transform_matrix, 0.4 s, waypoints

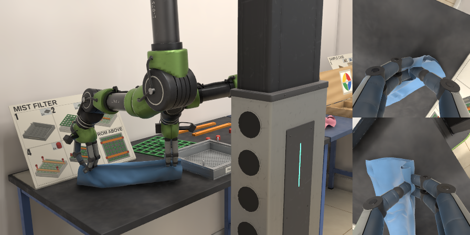R 289 9 86, 0 -1 -100, -81 58 -1, 0, tips 0 -7 145, 12 5 146, -12 4 146. L 446 231 86, 0 0 -100, 97 23 0, 0, tips 0 7 144, 12 -5 145, -12 -4 146. Base. Camera -708 886 559, 72 -65 -24, -68 -74 -3
right matrix: -0.580 -0.814 0.004 0.289 -0.814 0.580 -0.012 0.009 0.007 -0.010 -1.000 0.086; gripper: 0.000; thumb: 0.000 -0.007 0.145; index: 0.012 0.005 0.146; middle: -0.012 0.004 0.146
left matrix: -0.235 0.972 -0.003 0.446 0.972 0.235 -0.002 0.231 -0.001 -0.003 -1.000 0.086; gripper: 0.000; thumb: 0.000 0.007 0.144; index: 0.012 -0.005 0.145; middle: -0.012 -0.004 0.146
base: 0.000 0.000 0.000

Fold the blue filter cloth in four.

right matrix: -0.581 -0.814 0.000 0.245 -0.814 0.581 -0.006 0.041 0.005 -0.003 -1.000 0.034; thumb: 0.000 0.016 0.131; index: 0.012 -0.014 0.136; middle: -0.012 -0.015 0.136
left matrix: -0.326 0.945 -0.005 0.401 0.945 0.326 -0.002 0.262 0.000 -0.006 -1.000 0.032; thumb: 0.000 -0.014 0.132; index: 0.012 0.011 0.137; middle: -0.012 0.013 0.137
base: 0.000 0.001 0.000
